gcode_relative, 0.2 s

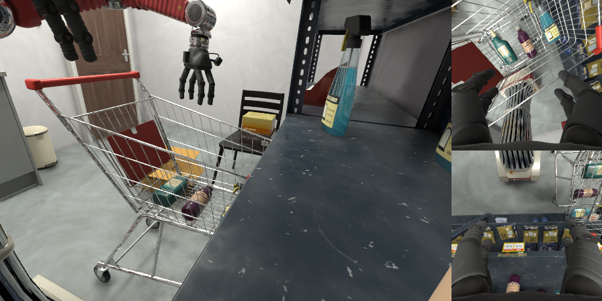R 464 82 1064, 0 0 -100, 0 100 0, 126, tips 18 -74 147, 18 74 147, -18 74 147, -18 -74 147. L 412 563 932, -4 -12 -99, 86 -51 3, 105, tips 18 61 147, 18 -60 147, -18 -60 147, -18 60 147. Camera 776 -71 1067, -34 85 -41, 92 38 3

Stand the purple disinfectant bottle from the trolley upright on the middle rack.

T2 G91 G1 X3.3 Y0.9 Z-20.7 A-0.3 B0.6 C8.0 S105.1
